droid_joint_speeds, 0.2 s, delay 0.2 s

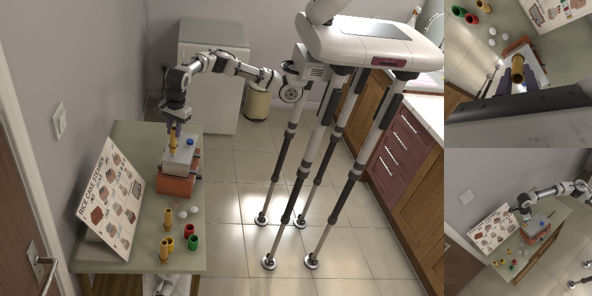R joints 8 105 -84 76 102 -99 9, 745 307 334, 1 0 -100, 87 -50 1, 25. Torso joints 673. Base. Camera 715 1347 1113, -12 -77 -62, -99 6 12

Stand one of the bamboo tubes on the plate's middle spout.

[0.43, -0.05, 0.02, 0.41, 0.03, 0.08, -0.03, 0.79, -0.001, 0.000, 0.000, 0.00]
